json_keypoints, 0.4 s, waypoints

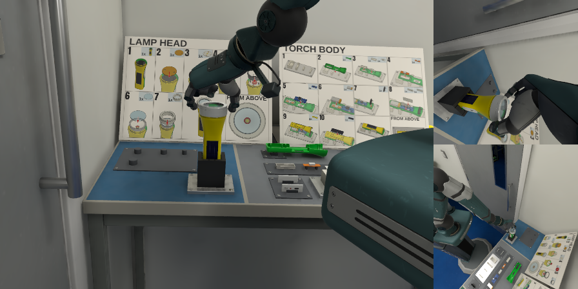R 530 115 176, 53 -36 -77, 56 83 0, 40, tips 15 9 124, 15 84 126, 6 43 74. Camera -135 470 372, 82 -45 -34, -47 -88 4
{"arm": {"points": [466.5, 157.4, 268.8, 512.9, 89.8, 176.2, 546.4, 139.5, 176.0], "thumb": [15.0, 8.8, 124.3], "index": [15.2, 84.2, 125.5], "middle": [6.4, 43.2, 73.9]}}

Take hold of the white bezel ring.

{"arm": {"points": [466.7, 157.4, 268.9, 514.8, 92.7, 176.1, 544.5, 136.7, 176.0], "thumb": [15.0, 12.3, 124.3], "index": [15.2, 77.4, 125.6], "middle": [6.4, 43.2, 74.1]}}
